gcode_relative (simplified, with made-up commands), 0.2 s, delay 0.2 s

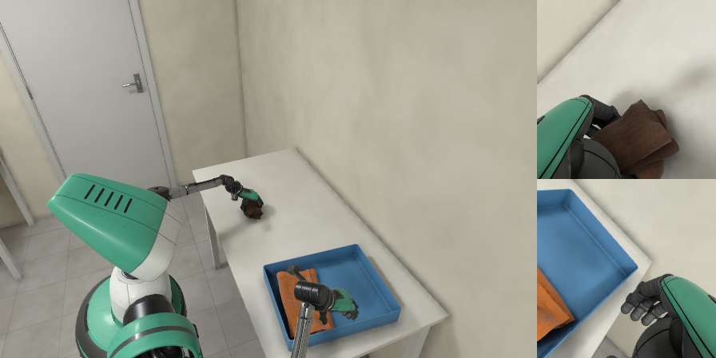R 529 -183 200, 1 0 -100, 98 18 1, 51, tips 15 14 124, 21 80 125, 4 79 125, -12 80 122, -28 82 109. L 541 569 15, 2 0 -100, -99 13 -2, 38, tips 15 -20 124, 21 -72 125, 4 -73 125, -12 -73 122, -28 -73 109. Base. Camera 140 -702 1123, 30 77 -57, 93 -38 -3

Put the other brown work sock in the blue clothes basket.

T1 G91 G1 X0.0 Y0.0 Z0.0 A0.0 B0.0 C0.0 S50.8
T2 G91 G1 X0.0 Y0.0 Z0.0 A0.0 B0.0 C0.0 S29.1
T2 M100 (thumb) 0.5 -4.2 -0.9
T2 M100 (index) 0.0 3.7 -0.4
T2 M100 (ring) 0.0 2.5 0.0
T2 M100 (little) 0.0 1.9 0.0
